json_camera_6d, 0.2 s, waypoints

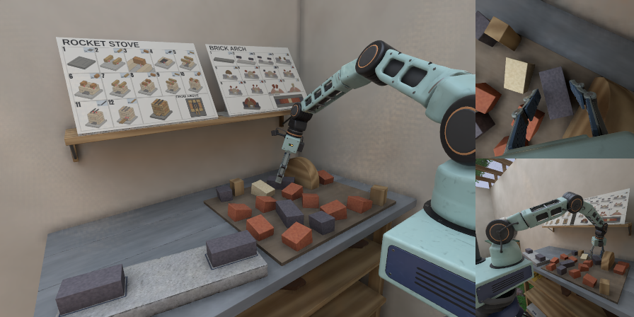R 184 72 1080, -25 91 33, 25 -27 93, 73. Base. Camera 1222, -5 -96 -27
{"arm": {"position": [0.184, 0.072, 1.080], "rotation": [-0.937, -0.311, 0.158, 0.247, -0.274, 0.929], "gripper": 0.073}, "base": [0.000, 0.000, 0.000]}

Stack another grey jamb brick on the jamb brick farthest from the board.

{"arm": {"position": [0.183, 0.088, 1.086], "rotation": [-0.936, -0.313, 0.158, 0.249, -0.278, 0.928], "gripper": 0.073}, "base": [0.000, 0.000, 0.000]}
